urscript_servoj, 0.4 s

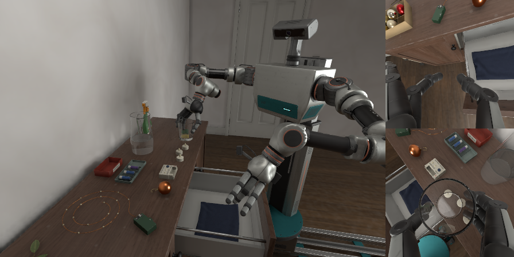R joints 94 41 -102 125 55 -71 167, 612 -131 959, 52 14 -84, 26 -96 0, 69, tips 0 -46 145, 23 37 147, 0 40 147, -23 35 146. L joints 60 57 -62 106 60 -65 81, 700 347 916, 54 -20 -82, -73 -60 -33, 26, tips 0 23 145, 23 -101 131, 0 -21 146, -23 -103 129. Torso joints 646. Base. Camera 1091 716 1343, -48 -79 -37, -86 51 2
servoj([1.6364, 0.7239, -1.7762, 2.1873, 0.9593, -1.2346, 2.9086]) # right
rq_move(116) # right
set_thumb([0.000, -0.046, 0.145]) # right
set_index([0.023, 0.037, 0.147]) # right
set_middle([0.000, 0.040, 0.147]) # right
set_ring([-0.023, 0.035, 0.146]) # right
servoj([1.0505, 0.9882, -1.0868, 1.8497, 1.0499, -1.1262, 1.4221]) # left
rq_move(201) # left
set_thumb([0.000, 0.023, 0.145]) # left
set_index([0.023, -0.101, 0.131]) # left
set_middle([0.000, -0.021, 0.146]) # left
set_ring([-0.023, -0.103, 0.129]) # left
set_torso([0.646])
set_base([0.000, 0.000, 0.0000])

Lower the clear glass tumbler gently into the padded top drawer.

servoj([1.4883, 0.4909, -1.6300, 2.0921, 0.9050, -1.3642, 2.9140]) # right
rq_move(146) # right
set_thumb([0.000, -0.032, 0.144]) # right
set_index([0.023, 0.028, 0.146]) # right
set_middle([0.000, 0.030, 0.146]) # right
set_ring([-0.023, 0.030, 0.145]) # right
servoj([1.0485, 0.9902, -1.0869, 1.8519, 1.0488, -1.1234, 1.4230]) # left
rq_move(202) # left
set_index([0.023, -0.103, 0.129]) # left
set_base([0.000, 0.000, -0.0003])
